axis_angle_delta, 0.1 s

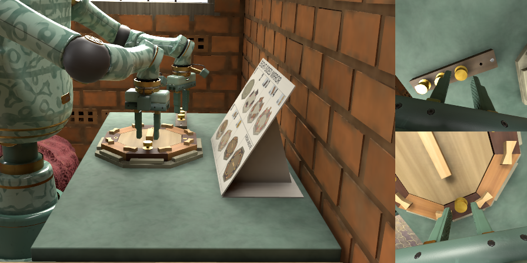R 394 -48 900, 0 0 -100, 100 -5 0, 37. L 431 335 878, 0 1 -100, -45 -89 -1, 38. Base. Camera 650 -1239 1284, -10 95 -29, 99 11 2

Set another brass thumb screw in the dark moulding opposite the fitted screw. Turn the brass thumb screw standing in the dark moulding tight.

right position: 0.0 0.0 -1.4; rotation: 0.08 -0.97 0.22 0.1
left position: 0.0 0.0 -1.4; rotation: -0.39 -0.89 0.23 0.1
base: 0.0 0.0 0.0
